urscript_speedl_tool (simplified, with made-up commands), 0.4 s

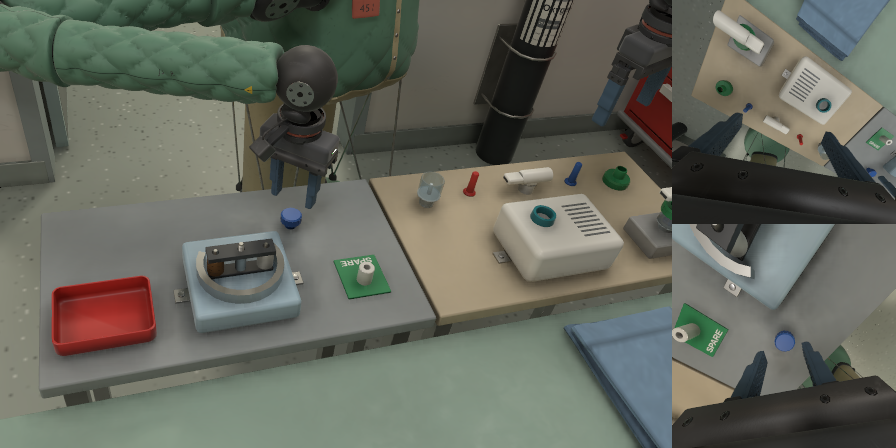R 16 678 779, 0 100 0, -91 0 41, 49. L 510 500 850, 0 100 0, -80 0 -60, 110. Camera 752, 8 68 72, 99 -12 0

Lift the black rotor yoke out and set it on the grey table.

right: speedl(in_tool([0.144, 0.002, -0.142, 0.01, 0.00, 1.02]), a=5)
right: rq_move(148)
left: speedl(in_tool([-0.001, -0.001, 0.000, 0.00, 0.00, 0.00]), a=5)
left: rq_move(0)
